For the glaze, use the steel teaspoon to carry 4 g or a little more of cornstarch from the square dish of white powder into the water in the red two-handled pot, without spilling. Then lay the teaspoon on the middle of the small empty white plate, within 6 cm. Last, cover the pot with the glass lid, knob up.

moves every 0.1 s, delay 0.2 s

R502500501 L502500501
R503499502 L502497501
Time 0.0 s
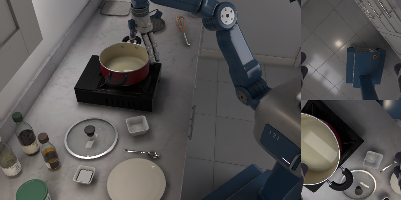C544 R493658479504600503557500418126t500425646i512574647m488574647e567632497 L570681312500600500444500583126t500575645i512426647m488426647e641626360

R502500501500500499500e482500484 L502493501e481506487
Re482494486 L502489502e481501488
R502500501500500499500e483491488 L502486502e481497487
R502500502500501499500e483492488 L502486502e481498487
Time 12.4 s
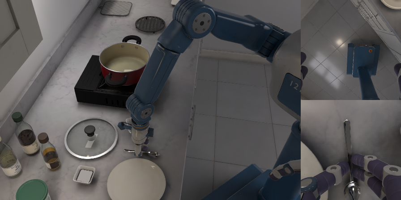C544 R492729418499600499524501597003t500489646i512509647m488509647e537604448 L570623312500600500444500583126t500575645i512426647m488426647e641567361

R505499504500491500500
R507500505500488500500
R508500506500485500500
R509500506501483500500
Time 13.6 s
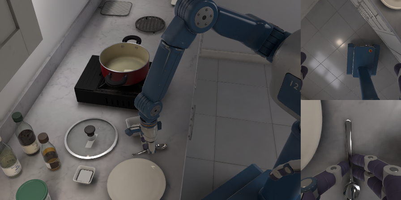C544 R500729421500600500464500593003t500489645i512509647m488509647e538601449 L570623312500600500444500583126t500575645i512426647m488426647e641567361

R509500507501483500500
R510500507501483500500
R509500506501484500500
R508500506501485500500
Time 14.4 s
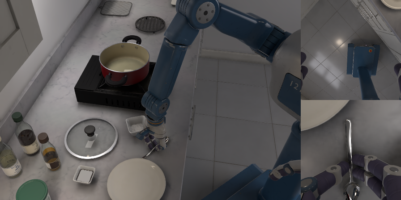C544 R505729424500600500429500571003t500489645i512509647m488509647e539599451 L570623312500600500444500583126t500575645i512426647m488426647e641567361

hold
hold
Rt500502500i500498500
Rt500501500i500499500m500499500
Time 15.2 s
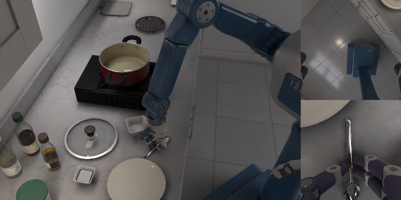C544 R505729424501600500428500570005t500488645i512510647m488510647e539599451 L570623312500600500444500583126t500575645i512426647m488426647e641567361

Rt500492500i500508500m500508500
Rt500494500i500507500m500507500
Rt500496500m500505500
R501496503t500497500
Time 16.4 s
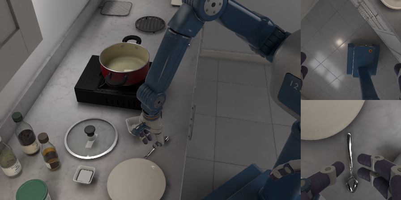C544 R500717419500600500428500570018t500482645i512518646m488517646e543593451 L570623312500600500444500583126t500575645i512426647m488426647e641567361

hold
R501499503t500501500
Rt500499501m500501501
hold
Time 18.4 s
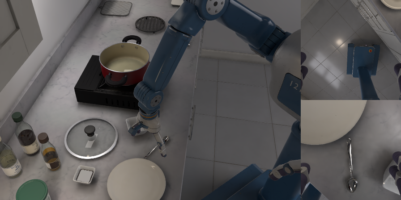C544 R499715418500600500428500570126t500427646i512572647m488570647e544592450 L570623312500600500444500583126t500575645i512426647m488426647e641567361

Ri500501500
Rt500511500i500489500m500489500
Rt500513500i500488500m500488500
Rt500511500i500489500m500489500
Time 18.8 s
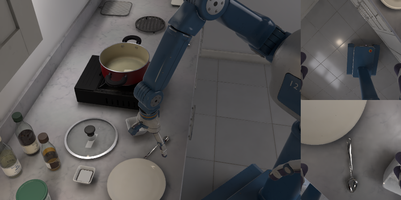C544 R499715418500600500428500570125t500428646i512571647m488571647e544592450 L570623312500600500444500583126t500575645i512426647m488426647e641567361

Rt500508500i500490500m500489500
Rt500506500i500489500m500489500
Rt500505500i500489500m500489500
Rt500506499i500489499m500489499
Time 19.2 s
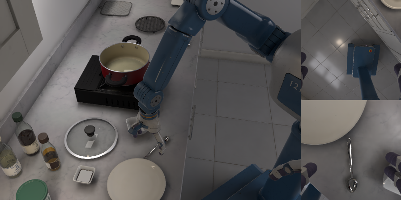C544 R499715418500600500428500570099t500441646i512557647m488557647e544592450 L570623312500600500444500583126t500575645i512426647m488426647e641567361

Rt500507500i500489496m500489495
Rt500508500i500488491m500488490
Rt500508499i500486485m500487485
Rt500509496i500489488m500489489
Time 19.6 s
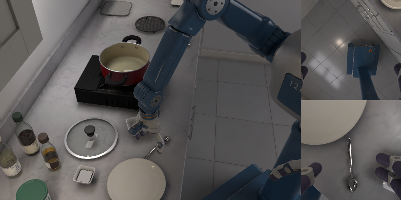C544 R499715418500600500428500570073t500449646i512540643m488540642e544592450 L570623312500600500444500583126t500575645i512426647m488426647e641567361

Rt500509492i500490493m500489494
Rt500509489i500490498m500490498
Rt500512488i500489499m500489499
Rt500510491i500494499m500494499
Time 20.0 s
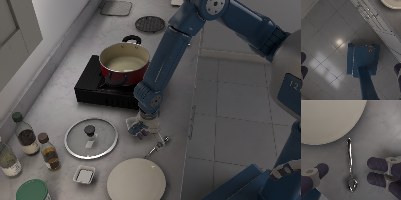C544 R499715418500600500428500570047t500462638i512526631m488526631e544592450 L570623312500600500444500583126t500575645i512426647m488426647e641567361

Rt500508496i500495500m500495500
Rt500506499
Rt500505500i500498500
Rm500500499
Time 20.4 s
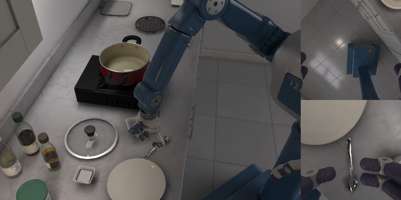C544 R499715418500600500428500570030t500472630i512519631m488519631e544592450 L570623312500600500444500583126t500575645i512426647m488426647e641567361

Rt500503499m500499499
Rt500501500
Rt500502499i500499499m500499500
Rt500504500i500499500m500500501
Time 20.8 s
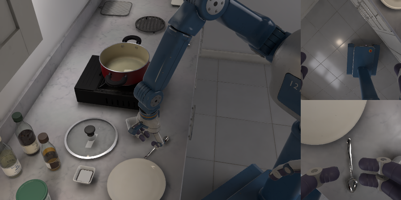C544 R499715418500600500428500570024t500477629i512518631m488518630e544592450 L570623312500600500444500583126t500575645i512426647m488426647e641567361

Rt500502500i500499500m500500501
Rt500503500i500500501
R501500503i500501500
Rt500501500
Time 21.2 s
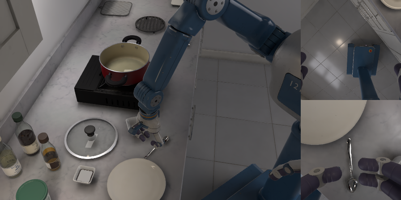C544 R499715418500600500428500570021t500480629i512517631m488518631e544592450 L570623312500600500444500583126t500575645i512426647m488426647e641567361

R501500502
R501500502
R501501502
hold
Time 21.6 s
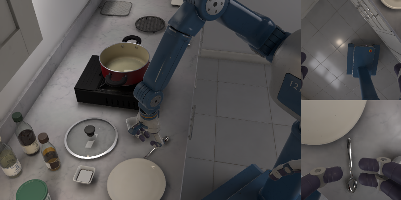C544 R499716418500600500428500570020t500481629i512518630m488518631e544592450 L570623312500600500444500583126t500575645i512426647m488426647e641567361

R501500502
R501500502
R501501503
hold
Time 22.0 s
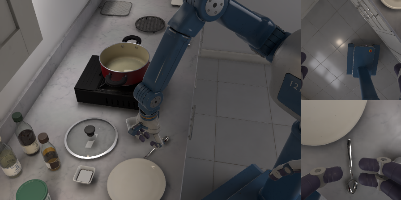C544 R499716418500600500428500570020t500481629i512518630m488518631e544593450 L570623312500600500444500583126t500575645i512426647m488426647e641567361

R501500502
R502500502
R502500502
R501500503
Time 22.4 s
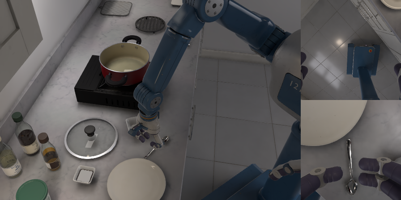C544 R499717418500600500428500570020t500481629i512518630m488518631e543593450 L570623312500600500444500583126t500575645i512426647m488426647e641567361

R501500503
R501501502
hold
R501500502
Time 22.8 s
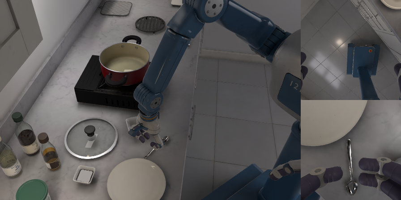C544 R499718418500600500428500570020t500481629i512518630m488518631e543593449 L570623312500600500444500583126t500575645i512426647m488426647e641567361

R501500503
hold
R501500502
R501500502
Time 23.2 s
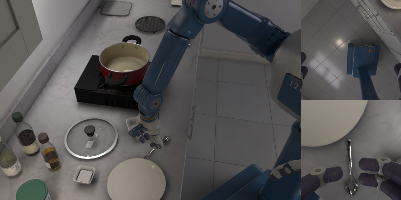C544 R499718418500600500428500570020t500481629i512518630m488518631e543594449 L570623312500600500444500583126t500575645i512426647m488426647e641567361

hold
hold
hold
R501502502500500500500t500505500i500495500m500495500
R501505501
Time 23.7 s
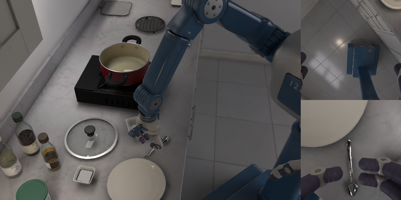C544 R499718418500600500428500570020t500481629i512518630m488518631e543594449 L570623312500600500444500583126t500575645i512426647m488426647e641567361

R500510500500499500500i500495500m500495500
R498513499500498500500t500503500i500495500m500495500
R498516499500498501500t500503500i500495500m500495500
R498517498500498501500t500503500i500495500m500495500
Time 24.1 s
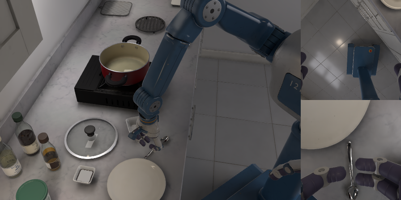C544 R498722417501600500427500569009t500486629i512513631m488512631e541597447 L570623312500600500444500583126t500575645i512426647m488426647e641567361

R499516499t500504500i500495500m500495500
R499514499499499500500t500504500i500495500m500495500
R500512500t500504500i500496500
R500510502t500504500
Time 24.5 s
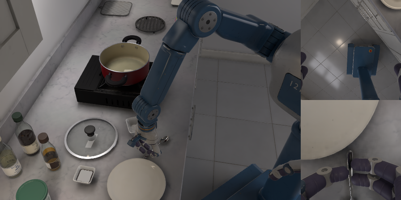C544 R497729415500600500426500567000t500490629i512507631m488506631e539603444 L570623312500600500444500583126t500575645i512426647m488426647e641567361

R500506502t500500499i500499500
R501503502t500500499i500499499m500499499
R502501502t500500499i500499499m500499499
Rt500501500
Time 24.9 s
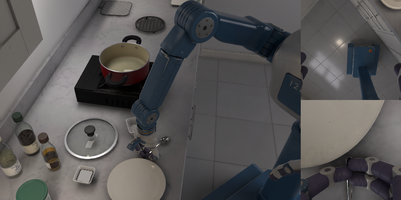C544 R497733415500600499425501567000t500492629i512505631m488504631e538605443 L570623312500600500444500583126t500575645i512426647m488426647e641567361

Ri500499500
R501499502
hold
R501499502501500501500
R501500502
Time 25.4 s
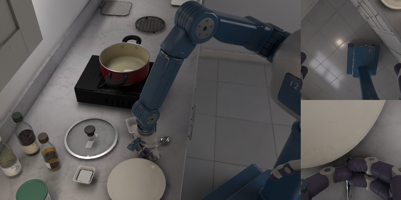C544 R497733415500600499425501567000t500492629i512504630m488503630e538606443 L570623312500600500444500583126t500575645i512426647m488426647e641567361

R501500502501499501500
hold
hold
hold
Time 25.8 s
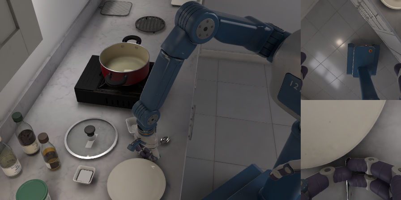C544 R497733415500600500425499566000t500492629i512504630m488503629e538606443 L570623312500600500444500583126t500575645i512426647m488426647e641567361

hold
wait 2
R501498502500501500500
R502496502
R503492503500502500500
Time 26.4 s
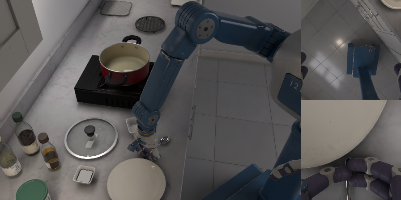C544 R497733415500600500425499566000t500492629i512504630m488503629e538606443 L570623312500600500444500583126t500575645i512426647m488426647e641567361

R504489505500502500500
R506487508500503500500t500497500i500503500m500503500
R508485509500504500500t500492501i500509501m500510501
R508488508t500489501i500513501m500514501
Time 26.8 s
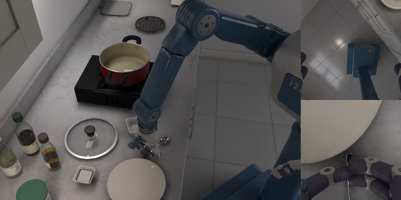C544 R498730416500600500426500568000t500492629i512504630m488503630e539603444 L570623312500600500444500583126t500575645i512426647m488426647e641567361

R505492506501502500500i500511500
R503495504t500495500m500507500
hold
R501499503
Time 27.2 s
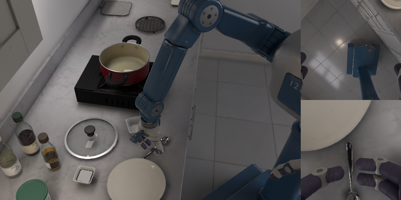C544 R500726418500600500429500571017t500482630i512516631m488516631e540599447 L570623312500600500444500583126t500575645i512426647m488426647e641567361

Ri500501500
R501500503
R501503503
R501506502500500501500
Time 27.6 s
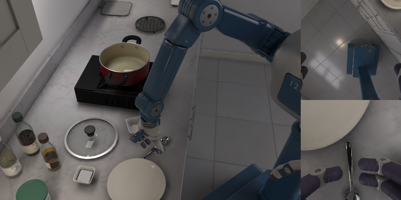C544 R500726418500600500429500571020t500480630i512518630m488518631e540599447 L570623312500600500444500583126t500575645i512426647m488426647e641567361

R501510502
R501513503500499501500
R501513503
R500510502
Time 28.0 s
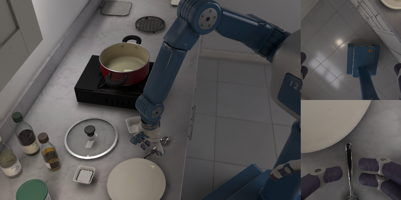C544 R500730418500600500429500570020t500480630i512518631m488518631e539602446 L570623312500600500444500583126t500575645i512426647m488426647e641567361

R501507502
R502504503
R502501503
hold
